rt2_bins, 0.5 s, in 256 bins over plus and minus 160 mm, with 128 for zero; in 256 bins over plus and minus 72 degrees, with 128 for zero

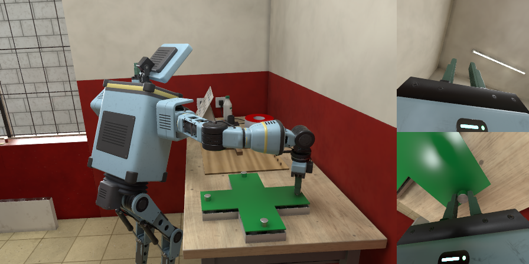R 62 -814 72, 0 1 -100, 97 23 0, 24. L 345 346 478, 7 4 100, -87 -49 8, 30. Base. Camera -912 -1116 635, 75 59 -32, 60 -80 -5

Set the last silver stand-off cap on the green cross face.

0 128 129 125 128 128 128 254 128 128 128 128 128 128 185 128 128 128
